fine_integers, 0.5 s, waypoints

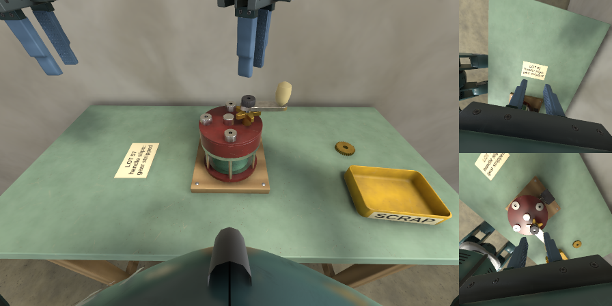R 408 -34 246, 0 0 -100, 87 -50 0, 32. L 428 276 241, 0 0 -100, 100 0 0, 34. Base. Head 0 46. Camera 110 0 355, 70 0 -72, 0 -100 0
40790,-3379,24646,27175,15723,69,3238,42781,27611,24136,22219,22138,29,3368,0,0,0,5,7987

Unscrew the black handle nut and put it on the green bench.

40598,-3307,19047,27196,15680,111,3238,42796,27613,24154,22217,22138,27,3368,-2,2,0,-5,7970
